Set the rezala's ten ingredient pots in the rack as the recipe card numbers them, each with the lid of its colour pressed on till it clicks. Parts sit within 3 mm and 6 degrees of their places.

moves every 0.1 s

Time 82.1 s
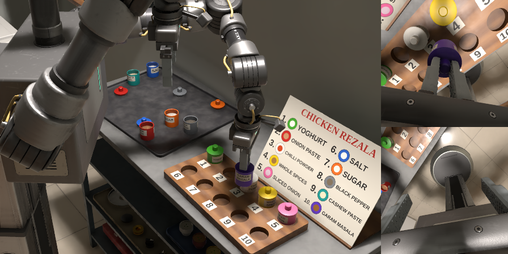C534 R487653540500600500496500400110e476574475 L537736555500600500466500406016e521645609

L518505440
L518511441
L516517445e493512436
L512523458
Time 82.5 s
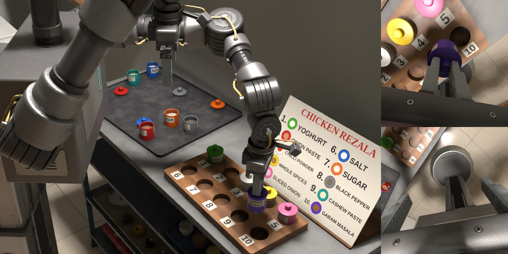C534 R487653540500600500496500400110e476574475 L544740532499600500466500406016e520649584

L508524474
L504518490
L502508498
hold
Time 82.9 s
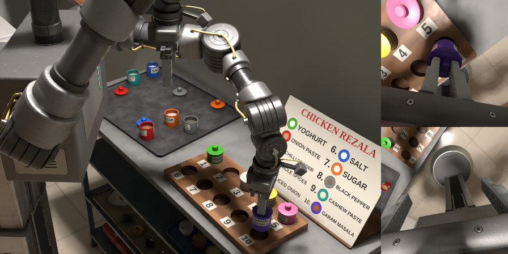C534 R487654540500600500496500400110e476573475 L546747525500600500466500406016e518654574

hold
hold
hold
hold
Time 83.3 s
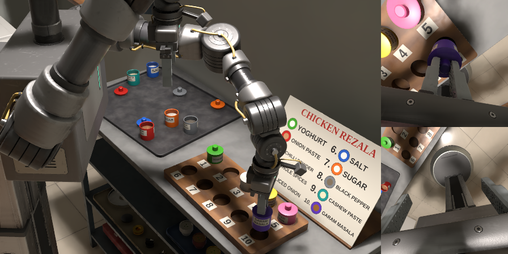C534 R486654540500600500496500400110e476573475 L546747525500600500466500406016e518654575

hold
L499510500
L497520500
L497525499
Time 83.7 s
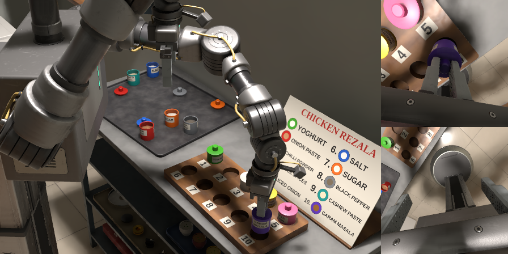C534 R486653540500600500496500400110e476573475 L545750525500600500466500406016e518657574

L499521499
L500516499
L499513501
L499507500
